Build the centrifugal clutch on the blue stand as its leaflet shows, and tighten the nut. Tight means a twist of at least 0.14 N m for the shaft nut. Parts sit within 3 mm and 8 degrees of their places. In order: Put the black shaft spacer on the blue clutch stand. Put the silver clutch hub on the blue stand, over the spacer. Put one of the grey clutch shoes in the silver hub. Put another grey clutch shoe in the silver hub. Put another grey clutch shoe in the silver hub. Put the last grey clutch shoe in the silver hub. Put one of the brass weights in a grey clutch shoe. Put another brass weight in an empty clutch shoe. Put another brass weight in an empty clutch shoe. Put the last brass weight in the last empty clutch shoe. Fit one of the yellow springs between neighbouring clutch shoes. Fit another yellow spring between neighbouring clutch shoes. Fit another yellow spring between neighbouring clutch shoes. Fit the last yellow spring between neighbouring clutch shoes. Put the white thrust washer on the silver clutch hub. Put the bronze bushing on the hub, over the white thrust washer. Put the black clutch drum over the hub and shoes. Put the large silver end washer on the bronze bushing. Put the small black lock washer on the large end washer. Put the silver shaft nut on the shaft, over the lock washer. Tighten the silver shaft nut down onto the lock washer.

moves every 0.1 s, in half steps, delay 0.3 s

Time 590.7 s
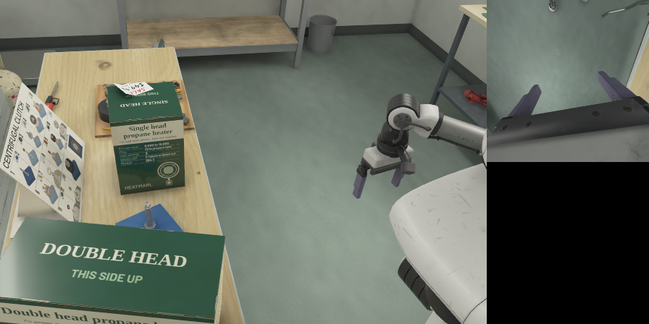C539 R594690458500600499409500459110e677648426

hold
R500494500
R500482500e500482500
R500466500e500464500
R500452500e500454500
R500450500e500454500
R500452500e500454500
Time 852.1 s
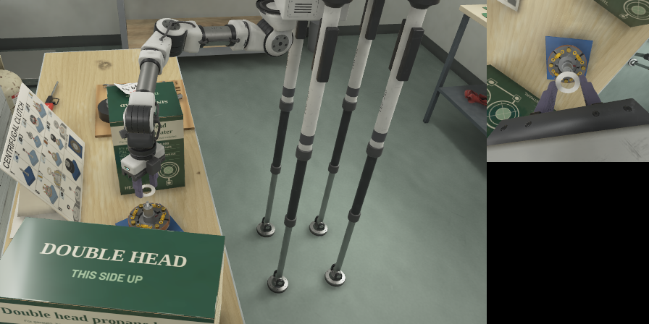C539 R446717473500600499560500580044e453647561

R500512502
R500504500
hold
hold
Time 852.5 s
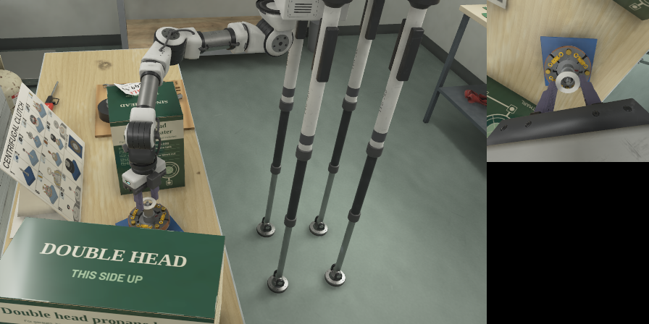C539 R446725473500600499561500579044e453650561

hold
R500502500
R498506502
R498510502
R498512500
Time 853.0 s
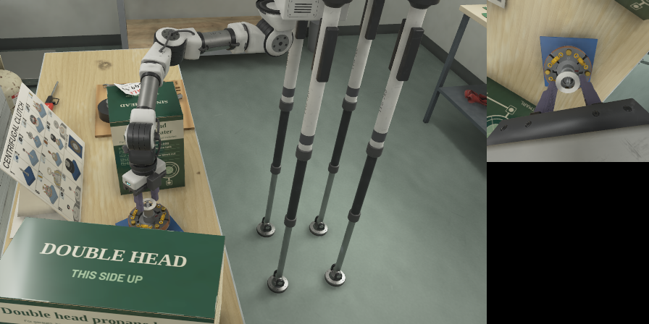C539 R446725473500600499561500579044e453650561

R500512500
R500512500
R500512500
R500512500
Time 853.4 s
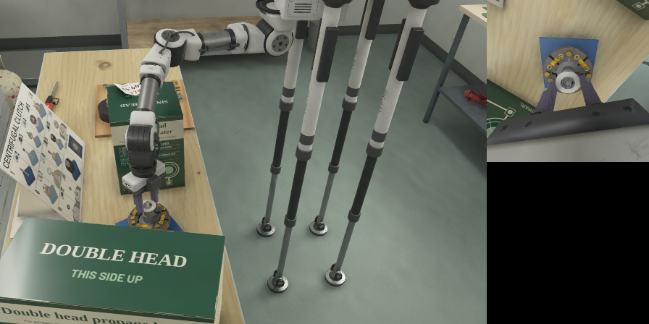C539 R446728473500600500561500579044e453651561

R500512500
R500512500
R500512500
R500512500
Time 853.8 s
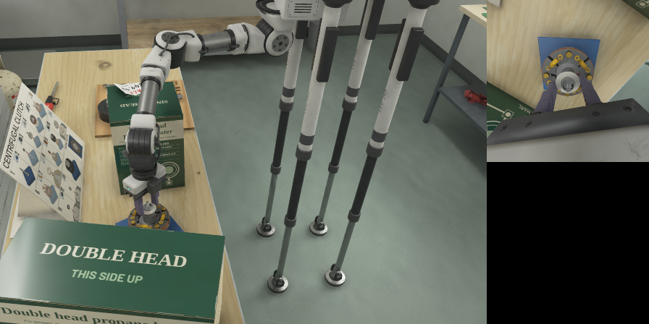C539 R446730473500600499561501579044e453653560

R500510500
R500510500
R500512500
R500512500
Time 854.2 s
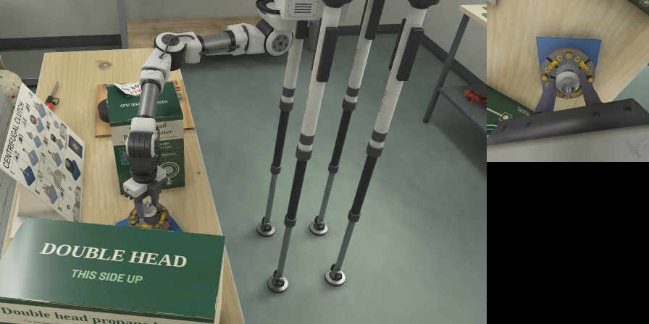C539 R446733473500600500561500579044e453654560

R500508500
hold
hold
R500504500500500500510
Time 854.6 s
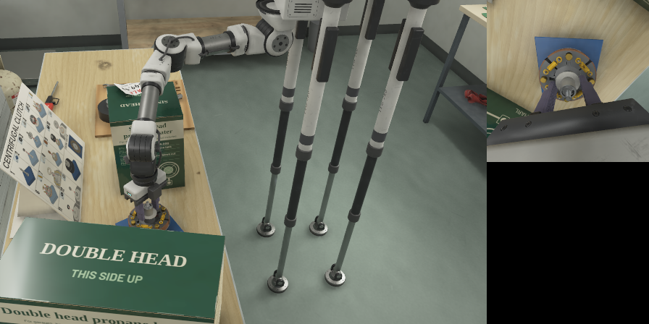C539 R446735473500600499561500579044e453655560

R500504500500500500508
hold
hold
hold
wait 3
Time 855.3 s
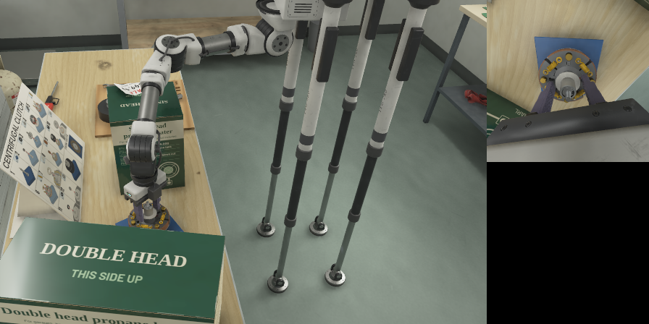C539 R446735473500600499561500579052e453655560

R500490500
R500474500
R500452500
R500432500
R500412500
R498396504500500500490
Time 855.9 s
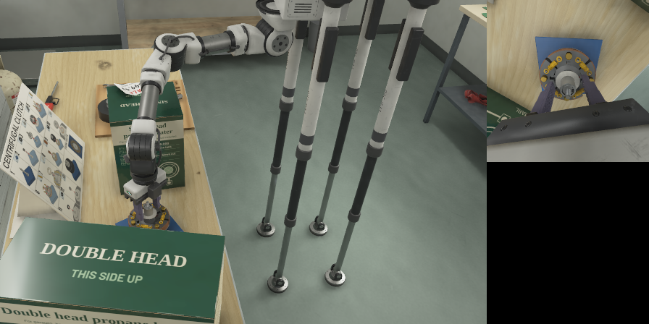C539 R446731473500600499561500579052e453652561

R494390514
R489392526
R485398540
R483402550
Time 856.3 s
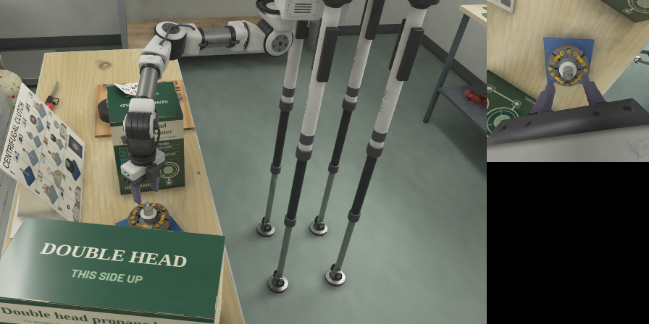C539 R446712474500600499561501579052e452641564

R481406558
R477410562e493460558
R473424571
R468442585500498498500
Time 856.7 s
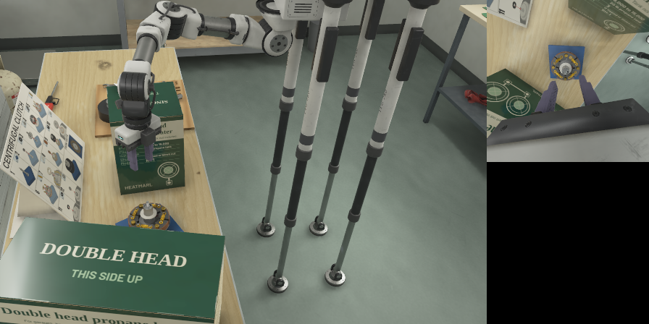C539 R442690483499600499561501579042e451629574

R464466597
R462484603
R462496603
R462500603
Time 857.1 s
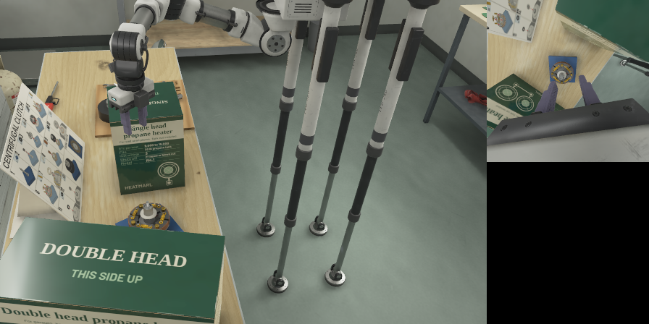C539 R436675499500600499560501580042e449623591

R462500605
R462500607
R462500607
R462500605e516510586
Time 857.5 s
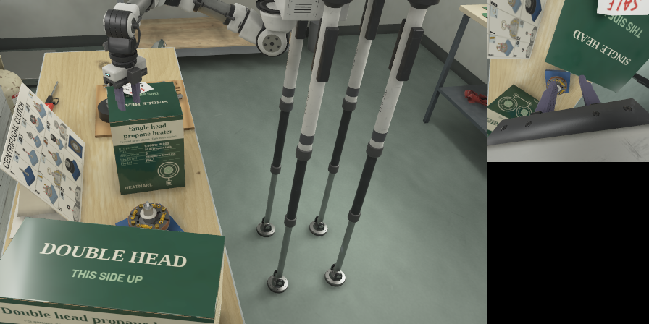C539 R428674522500600499560501580042e449622612

R462500605
R462500605500498500500
R462500605
R464500605
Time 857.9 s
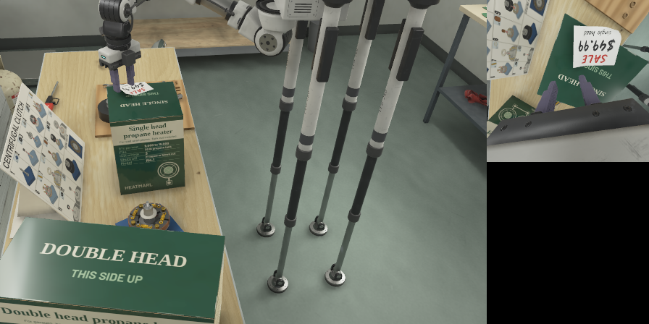C539 R420674545500600499560501580042e453623631

R462502607
R462506605
R464522599
R468542589
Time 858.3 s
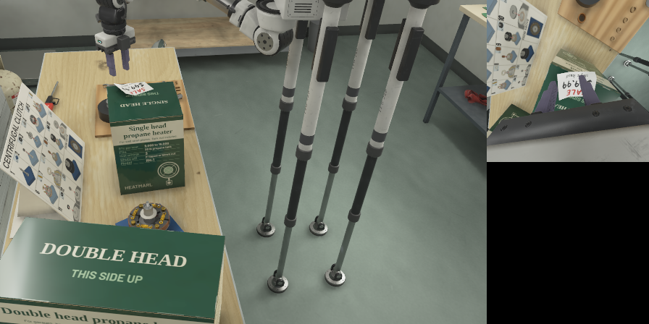C539 R412674567500600499559501580042e459625647

R475572568e511542536
R483596546e503554528
R489608532e502558524
R491608526
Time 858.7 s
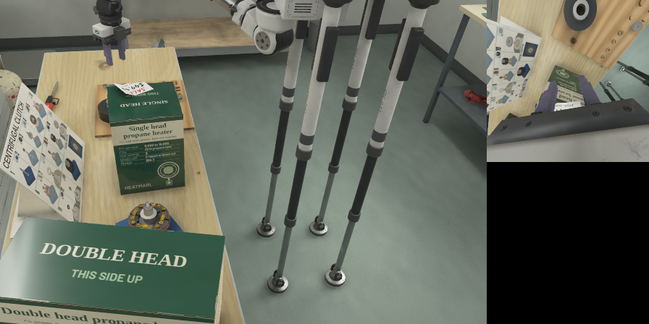C539 R405680588500600499560501580042e464631657

R492608524502498502500
R490608524
R492610520
R494610516500500500500
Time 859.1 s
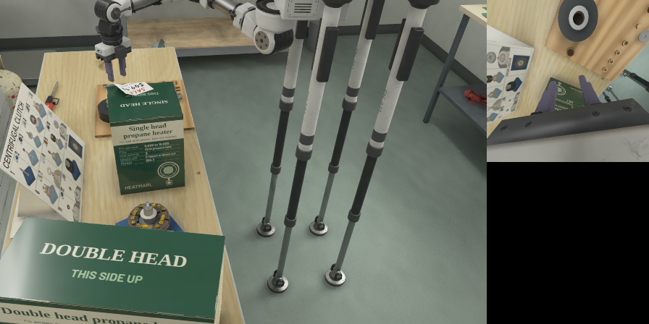C539 R403703595500600499559501581042e464643661

R498602510
R498592506
R498574502
R500558500
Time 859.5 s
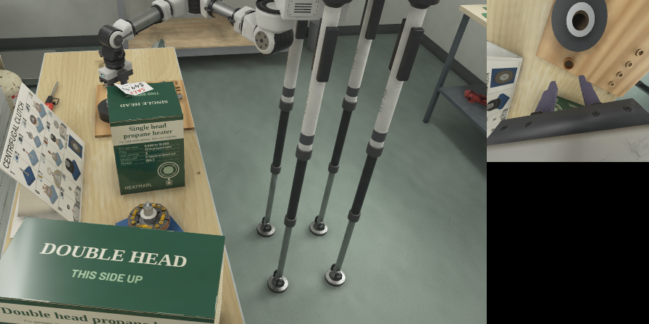C539 R401727599500600499559501581042e463655662

R502538500
R500522500
R500510500
R500504500
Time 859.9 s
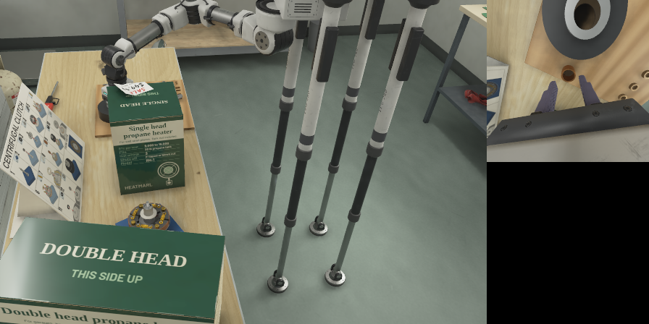C539 R401742599500600499559501581042e463661661

hold
hold
hold
R500502500
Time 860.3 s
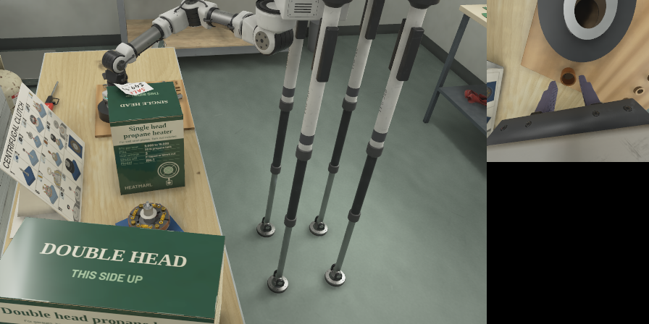C539 R401744599500600499559501581042e463662660

R500506500
R500510500
R500510500
R500512500
R500512500
R500512500
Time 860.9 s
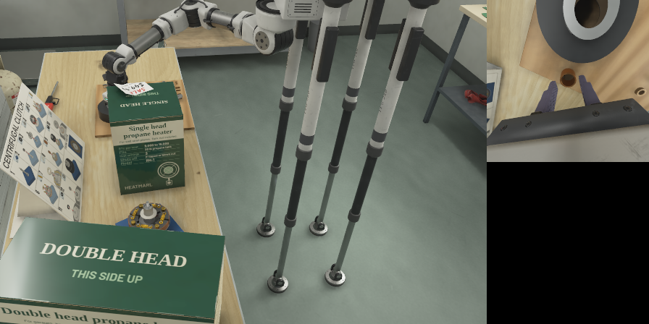C539 R401746599500600499559501581042e463663660

R500512500
R500512500
R500512500
R500512500
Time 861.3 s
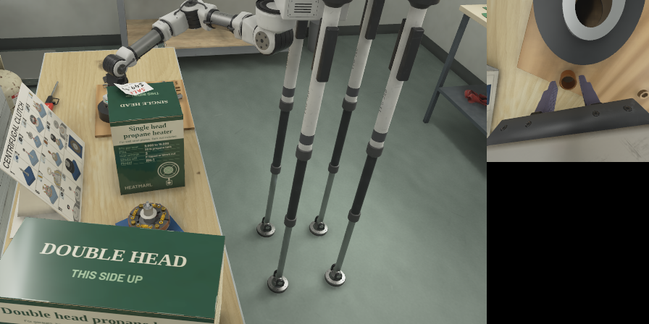C539 R401748599500600499559501581042e462664660

R500510500
R500506500
hold
hold
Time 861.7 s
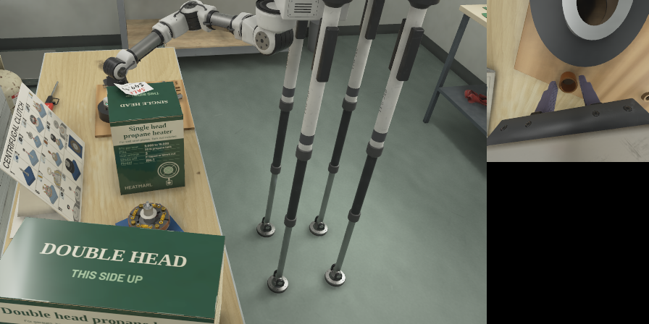C539 R401751599500600499559501581042e462666659

R500500502500500500480
hold
R500500500
hold
hold
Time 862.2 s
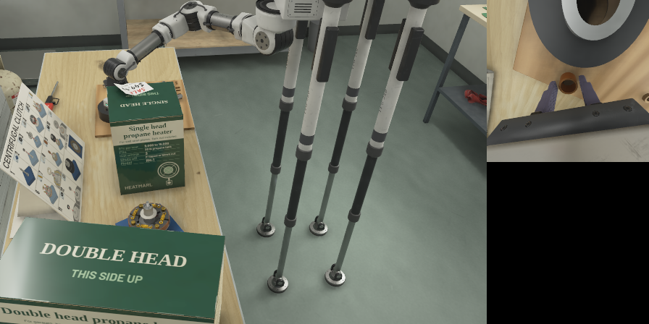C539 R401751599500600499559501581042e462666659

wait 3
R500490500
R500476500
R500452500
R502430500
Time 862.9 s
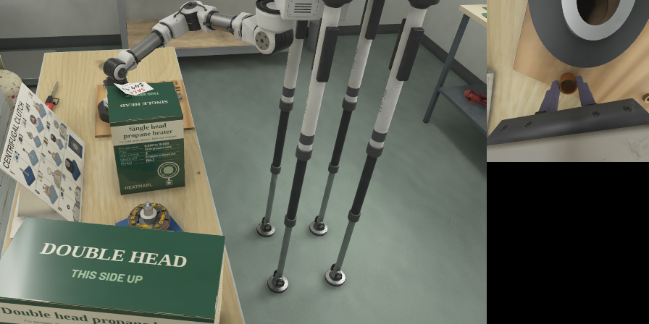C539 R401751599500600499559501581033e462665660

R500410500500498500500e506462510
R500396498500496500500
R502388496500492500500
R504388492500490498500
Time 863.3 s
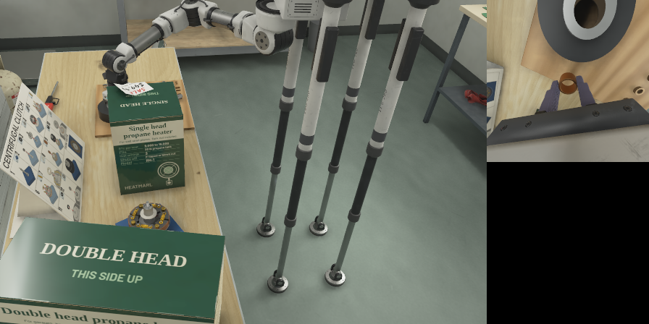C539 R401739599499600499559501581033e463658662

R506388486500488498500
R506390480500488500500
R508390476500488500500
R509390474498488498500
